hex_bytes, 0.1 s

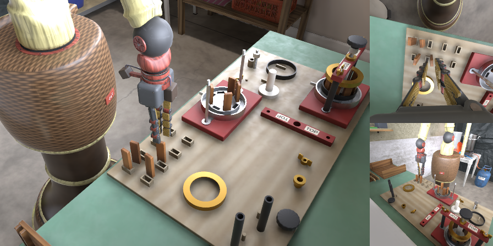R -65 639 639, 0 100 0, 39 0 92, 22. Camera 1530, 0 69 73, 100 0 0

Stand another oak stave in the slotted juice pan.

7FE805835800800800D61
